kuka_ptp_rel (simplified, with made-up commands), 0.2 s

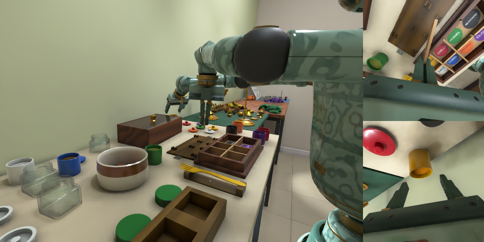R joints 92 37 -88 51 72 -83 -81, 717 -465 78, 40 -50 -76, 78 63 0, 73. L joints 100 2 -84 77 128 -118 28, 504 -41 124, 1 0 -100, -100 -6 -1, 4. Torso joints 275. Base. Camera 464 578 265, 19 -96 -22, -98 -20 3

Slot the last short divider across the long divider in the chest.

R: PTP_REL {A1 0.07, A2 0.15, A3 0.02, A4 0.27, A5 0.04, A6 -0.15, A7 0.12}
L: PTP_REL {A1 2.18, A2 -0.57, A3 -1.42, A4 3.02, A5 1.75, A6 1.32, A7 11.01}
L: GRIP(0.3)
